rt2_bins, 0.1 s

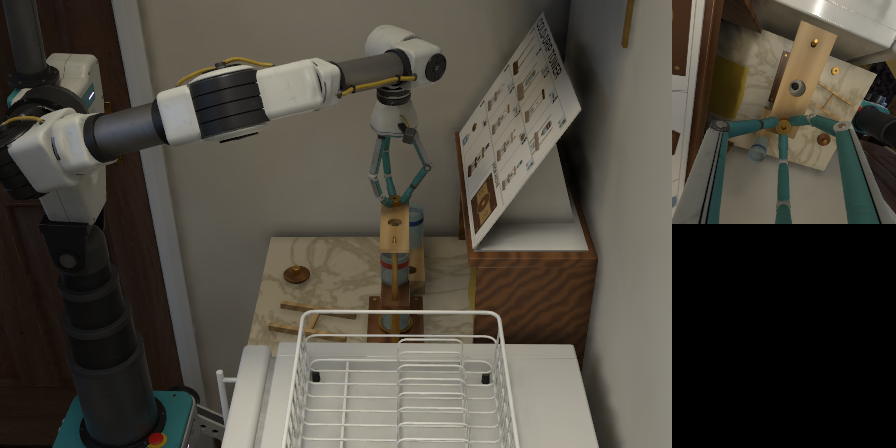R 630 -2 269, 0 0 -100, -98 19 0, 19, tips 0 -16 198, 14 7 199, -15 7 199. Base. Camera 648 -1399 1134, -8 83 -55, 100 6 -4

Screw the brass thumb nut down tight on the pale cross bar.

0 128 128 128 128 128 86 248 128 128 128 128 128 128 128 128 128 128 128 128
